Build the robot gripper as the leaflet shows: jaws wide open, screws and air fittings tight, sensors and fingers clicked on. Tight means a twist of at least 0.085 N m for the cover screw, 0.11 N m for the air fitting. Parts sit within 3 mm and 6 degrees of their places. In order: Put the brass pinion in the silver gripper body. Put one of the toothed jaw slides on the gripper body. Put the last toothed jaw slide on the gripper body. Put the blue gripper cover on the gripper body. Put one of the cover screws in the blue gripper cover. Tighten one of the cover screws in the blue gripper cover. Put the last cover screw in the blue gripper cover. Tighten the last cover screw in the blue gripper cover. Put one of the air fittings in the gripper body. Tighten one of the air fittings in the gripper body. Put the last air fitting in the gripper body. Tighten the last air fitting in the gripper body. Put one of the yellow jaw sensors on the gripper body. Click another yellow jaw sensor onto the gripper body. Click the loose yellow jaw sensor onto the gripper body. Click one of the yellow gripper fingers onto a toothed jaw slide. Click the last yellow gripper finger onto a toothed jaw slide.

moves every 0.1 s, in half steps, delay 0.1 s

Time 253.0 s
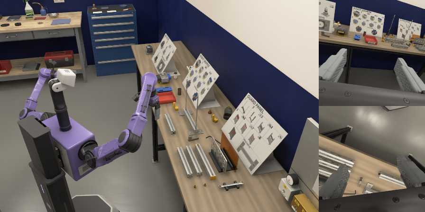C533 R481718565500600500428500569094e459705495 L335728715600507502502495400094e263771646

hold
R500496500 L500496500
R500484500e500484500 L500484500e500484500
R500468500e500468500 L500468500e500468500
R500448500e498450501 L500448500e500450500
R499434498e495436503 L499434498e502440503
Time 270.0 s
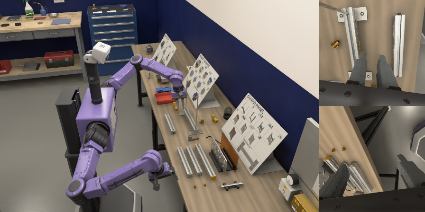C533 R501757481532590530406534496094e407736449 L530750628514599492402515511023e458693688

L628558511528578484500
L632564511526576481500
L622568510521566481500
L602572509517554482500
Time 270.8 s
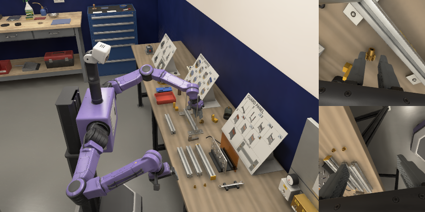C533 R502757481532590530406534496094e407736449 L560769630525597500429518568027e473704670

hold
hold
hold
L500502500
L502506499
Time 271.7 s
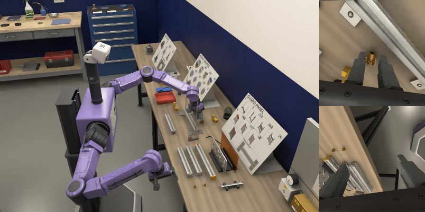C533 R502757481532590530406534496094e407736449 L561774630527596500431519570027e474707670

L502516499
L502516499
L503516498
L503516498
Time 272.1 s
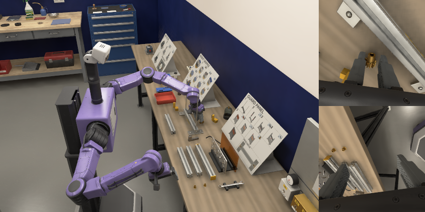C533 R502757481532590530406534496094e407736449 L562777630526597501430518569027e475708669

L502516496
L501516497
L502514499
L502512499
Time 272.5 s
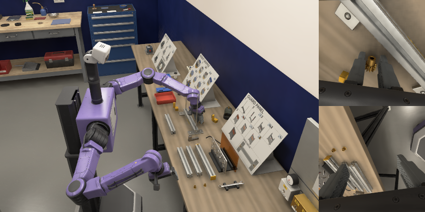C533 R502757481532590530406534496094e407736449 L562779630526597501430518569027e475709669

L502512499
L502510499
L502508499
L500506500
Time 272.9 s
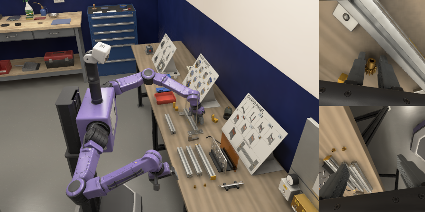C533 R502757481532590530406534496094e407736449 L562781630526597501430518569027e476710668

L500504500
hold
L500502500
L500500500500500500473
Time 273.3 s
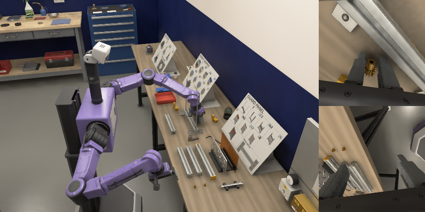C533 R502757481532590530406534496094e407736449 L562782630526597501430518569027e476711668

L500500500
hold
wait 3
L500472500
L498442501
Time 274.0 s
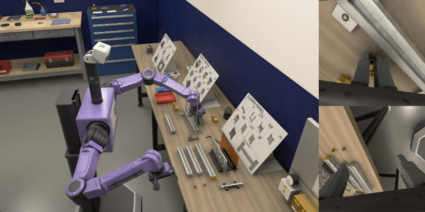C533 R502757481532590530406534496094e407736449 L563782630526597501430518569015e476711668

L494408502500496500500
L483390504498492501500
L469384508496484505500
L452388515493474507500
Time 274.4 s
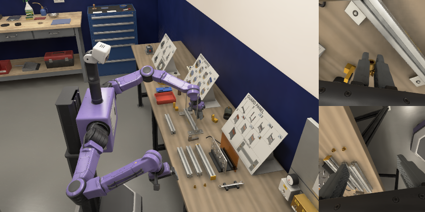C533 R502757481532590530406534496094e407736449 L562771630526597501429519568015e474705669

L423406522487458513500
L396426531481442515500
L373454536476430518500
L362474539473422518500
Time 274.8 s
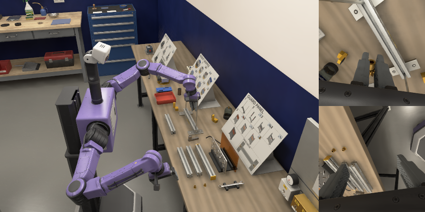C533 R502758481532590530406534496094e407736449 L550754633521598499415519549015e468696675

L362490541469420515500
L366498541469418511500
L377500546467418508500
L389500550467418505500
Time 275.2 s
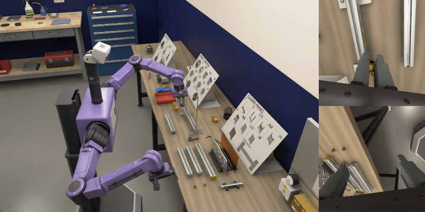C533 R502757481532590530406534496094e407736449 L530752639517598491402517506015e455695692

L407500555467418501500
L422500559467418498500
L441500566467416493500
L455498573469416489500
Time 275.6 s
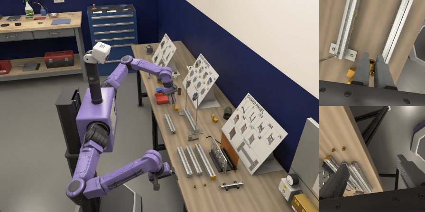C533 R502757481532590530406534496094e407736449 L515752648523596482409515462015e438702707

L471498579471416486500
L485498587473416482500
L503498594476416478500
L514498601479416476500
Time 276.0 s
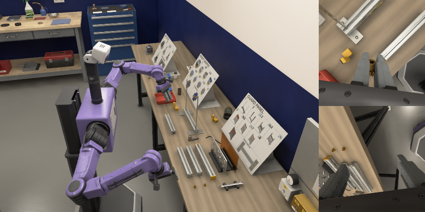C533 R501757482532590530406534496094e407736449 L511752660539590482436512424015e422714715

L522496605482416473500
L524496609486416471500
L527496612489416469500
L525494618492416467500
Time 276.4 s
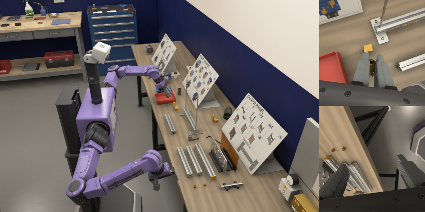C533 R502757482532590530406534496094e407736449 L513751674555583492471510405015e411725717

L521494625497416466500
L516494633501416466500
L509494640504414466500
L503492649509414467500
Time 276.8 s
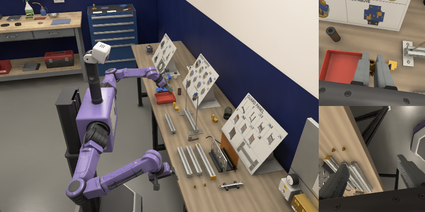C533 R502757481532590530406534496094e407736449 L517751693567573517517507402015e405730716

L497492658512414468500
L491492667516414470500
L482492675520414472500
L477492681524414475500
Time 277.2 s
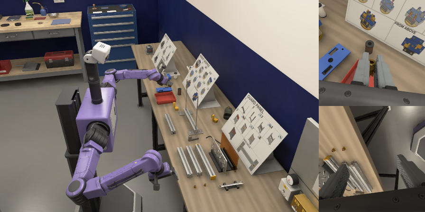C533 R501757481532590530406534496094e407736449 L516749720561558554564505423015e404731716

L469492684526416478500
L465490686528418481500
L463492686529418483500
L459492684530420487500
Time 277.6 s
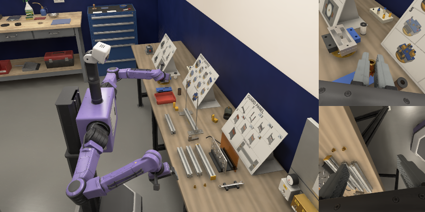C533 R502757481532590530406534496094e407736449 L512749744540546580589503454015e408728717

L458498679531420492500
L458506672530424494500e608454481
L463520647528434496500
L471538615522448497500
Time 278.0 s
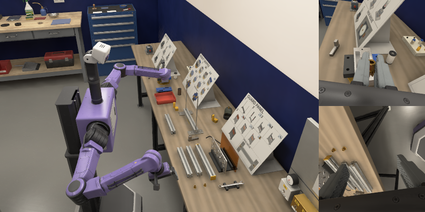C533 R501757482532590530406534496094e407736449 L505749776500529596600502500015e421720716

L481552573516466499500
L491556540510480501500
L496544515
hold
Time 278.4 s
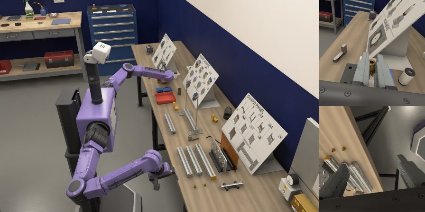C533 R502757482532590530406534496094e407736449 L502757788481521596598500519015e435719712

L500512500
hold
hold
hold
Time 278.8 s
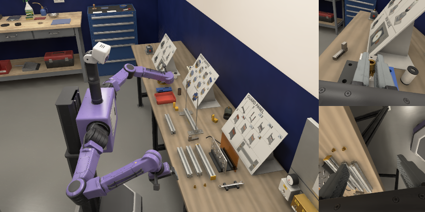C533 R501757481532590530406534496094e407736449 L502759788480520596598500520015e437720711

hold
L503500501
L506502501499502498500
hold
L506504501
L501506502500500500500
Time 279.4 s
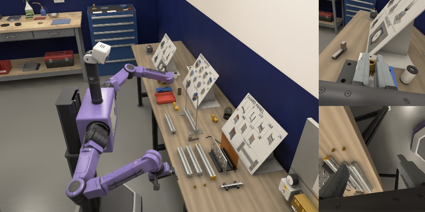C533 R502757482532590530406534496094e407736449 L502759788481521596598500519015e437720711

L500508500
L500510500
L500510500
L500512500
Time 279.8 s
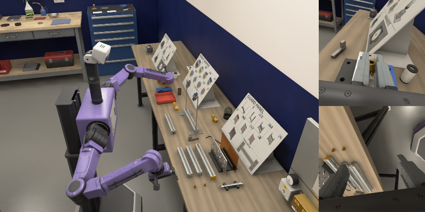C533 R502757482532590530406534496094e407736449 L503761788481521596598500519015e438721710

L500512500
L500512500
L502510499
L499510498
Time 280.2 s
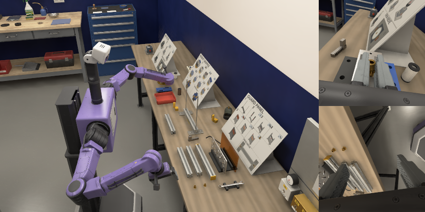C533 R502757482532590530406534496094e407736449 L503763789481521596598500520015e439721710

L499510498
hold
hold
hold
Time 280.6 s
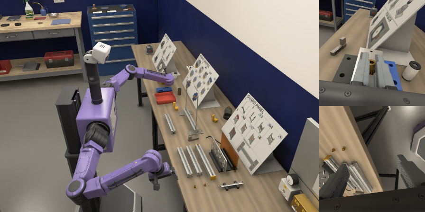C533 R502757482532590530406534495094e407736449 L502764788481521596598500519015e439722710

L502502499500500500510
hold
hold
hold
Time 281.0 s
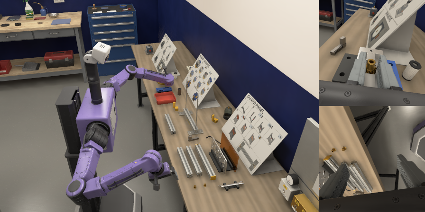C533 R501757481532590530406534496094e407736449 L503764788481520596598500519025e439722710

L498494501
L497472502497500499500
L491446508497502499500
L473434528492506498500
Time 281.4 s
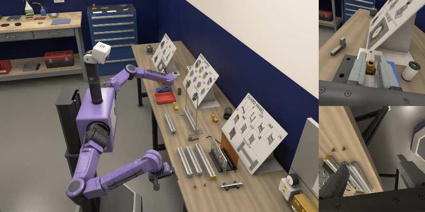C533 R502757481532590530406534496094e407736449 L503763788481521596598500519025e439722710

L449438550484512498503
L422460578474518498500
L401484600469524497500
L389506612465528497500
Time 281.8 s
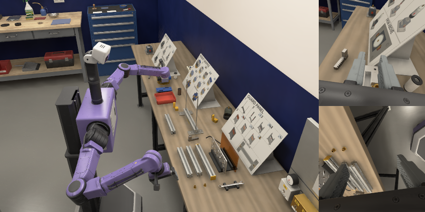C533 R502758481532590530406534496094e407736449 L497754794486528595599501515028e428720714

L386524614465530497500
L396538603467526498500
L411550586473522499500
L437558561480516499500
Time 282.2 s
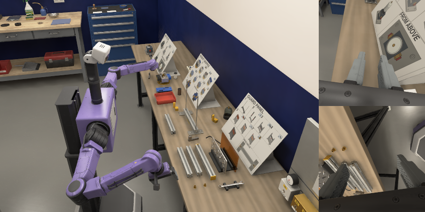C533 R501757482532590530406534496094e407736449 L478757813501547588600501499028e410727717

L459562537
L481548518494506499500
hold
hold
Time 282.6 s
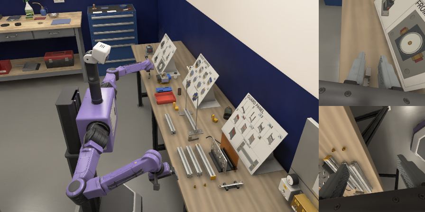C533 R502757482532590530406534496094e407736449 L471766819506553584600500493028e406729717

hold
hold
L500518500
L500534500501498502500
L500548500
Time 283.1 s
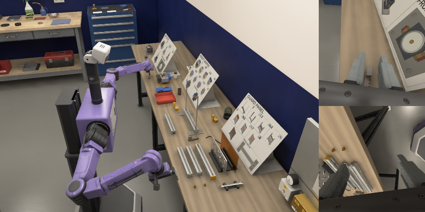C533 R501757481532590530406534496094e407736449 L471767819506553584600500493028e406730716

L502550499
L500542500
L500530500
L500518500
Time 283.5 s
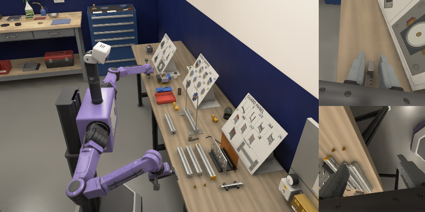C533 R502757482532590530406534496094e407736449 L471774819505553585600501494028e408729717

hold
hold
hold
hold
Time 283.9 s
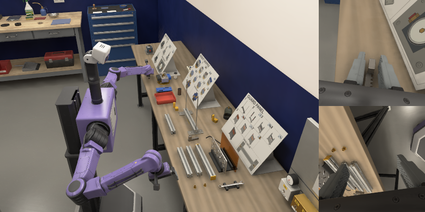C533 R502757482532590530406534496094e407736449 L471777819505553585600501494028e409729717

L499500498500500500472
hold
hold
L500500500
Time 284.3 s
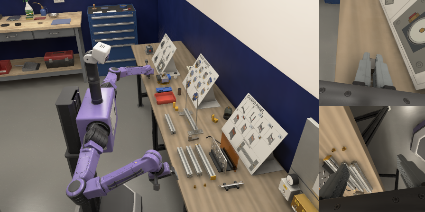C533 R501757481532590530406534496094e407736449 L471777819505553585600500494011e409729717

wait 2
L500472500
L503444498
L517414489499496498500
L531400475500490500500
L560398453500482500500
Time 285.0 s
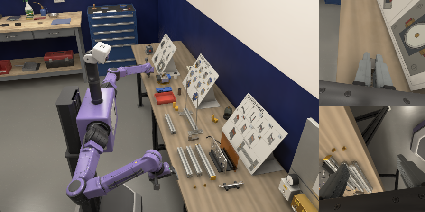C533 R502757482532590530406534495094e407736449 L472771819505553584600500494011e407729717

L584406432500474500500
L598416413500468500500
L602432404500466500500
L586466409500470500500
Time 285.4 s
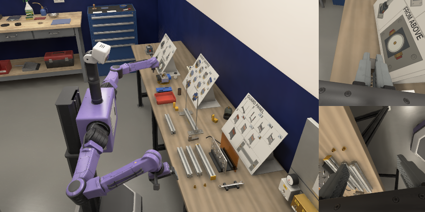C533 R501757482532590530406534495094e407736449 L480758812498554584600500503011e416723716

L569504423500476500500
L543538450
L523552473500492500500
L509544489
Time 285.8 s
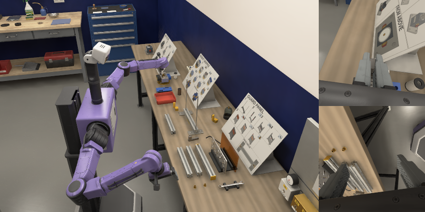C533 R502757481532590530406534496094e407736449 L494754798484553583598500519011e429717713

hold
hold
hold
hold
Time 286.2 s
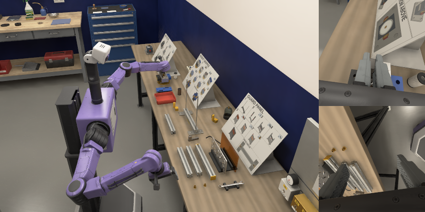C533 R502757482532590530406534495094e407736449 L495759797483553583598500520011e431718713

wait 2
L502500499
L504500499
L504502499
L504504499
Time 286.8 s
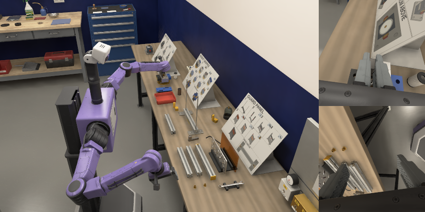C533 R502757482532590530406534496094e407736449 L496759797483553583598500520011e432718713

L502506499
L500508500
L499510498
L499510498
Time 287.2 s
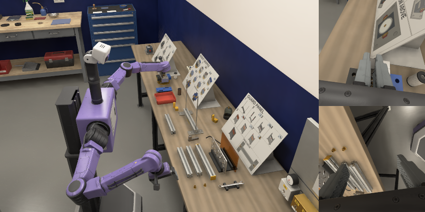C533 R502757482532590530406534496094e407736449 L496760797483553583598500520011e432718712

L499512498
L500514500
L498518501
L501502502498500501500
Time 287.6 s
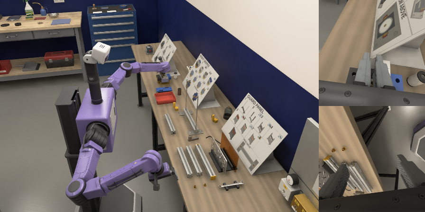C533 R501757481532590530406534496094e407736449 L496761797483553583598499520011e432718712

hold
hold
hold
hold
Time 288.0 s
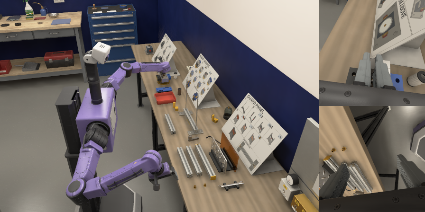C533 R501757481532590530406534496094e407736449 L496761797483553583598500520011e432718712

hold
L498502501
L497504502
L496504501
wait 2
L499506498
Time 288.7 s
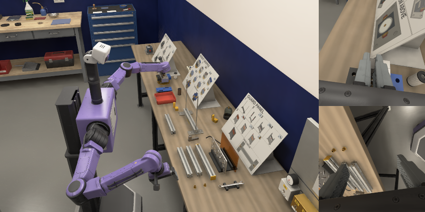C533 R501757481532590530406534496094e407736449 L496761797484553583598499520011e432718713

L500506500
hold
L503498501
L501498502
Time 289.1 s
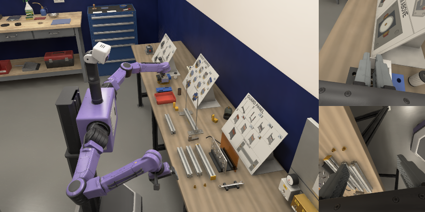C533 R502757482532590530406534496094e407736449 L496762797483553583598500520011e432718713

L499502503
L498506501
L497508499
L499510498
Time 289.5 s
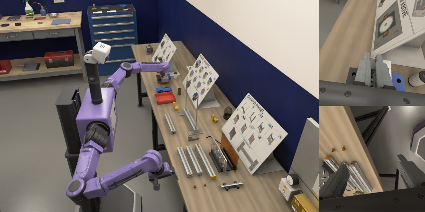C533 R502757482532590530406534495094e407736449 L496762797483553583598500520011e432718712

L499510498
L499512498
L499510498
hold
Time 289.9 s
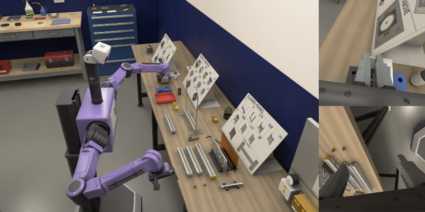C533 R502757482532590530406534496094e407736449 L496764797483553583598500520011e433719712

L500504500
hold
hold
hold
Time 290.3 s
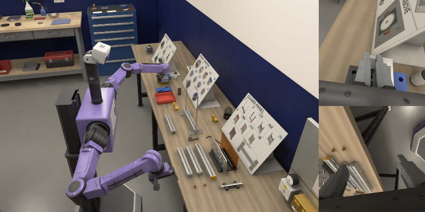C533 R501757481532590530406534496094e407736449 L496764797483553583598500520011e433719712

L500500500
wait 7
L500500500500500500510
hold
hold
hold
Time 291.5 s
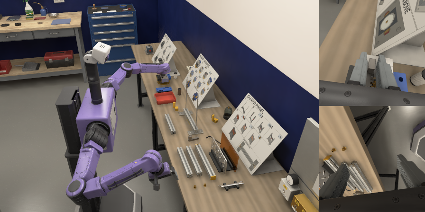C533 R502757481532590530406534496094e407736449 L496764797483553583598500520021e433719712

L500496500
L499476498
L501450494500502500500
L506430472500506500500
L512426442500512500500
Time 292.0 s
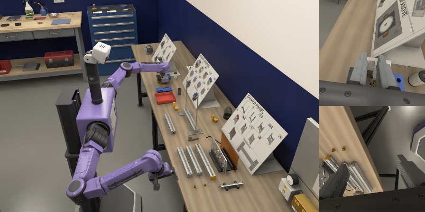C533 R502757482532590530406534496094e407736449 L496760797483553583598500519021e432718713

L522440404500520500500
L529460370500526500500
L535480347500530500500
L538492333498532501500
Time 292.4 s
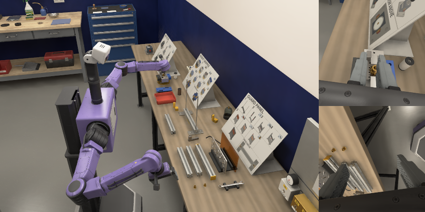C533 R501757481532590530406534496094e407736449 L499752785491553584599500511021e424717715

L541500326498534501500
L541504324498534501503
L540508322498536501500
L539508320498536501500
